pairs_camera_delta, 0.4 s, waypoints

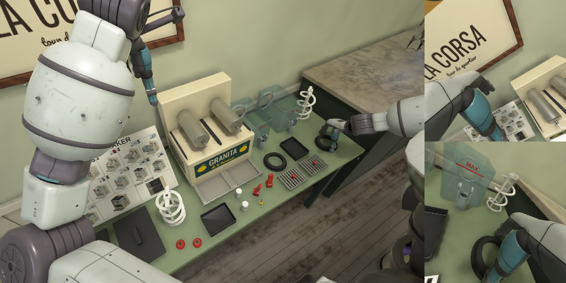R 602 -11 1106, 2 65 76, 0 -76 65, 113, tips 21 -10 153, 30 120 156, 6 127 154. L -185 -149 562, 2 66 75, 54 63 -56, 119, tips 21 14 152, 30 -130 154, 6 -130 154. Base. Camera 869, -2 -66 -75

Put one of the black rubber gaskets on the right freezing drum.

R: position x=+0 y=+3 z=+3 rotation rx=+0.1 ry=+0.0 rz=+0.0 grip=-2 thumb thumb_x=+0 thumb_y=+2 thumb_z=+0 index index_x=+0 index_y=+5 index_z=-2 middle middle_x=+0 middle_y=-3 middle_z=+0 | L: position x=+0 y=+0 z=-1
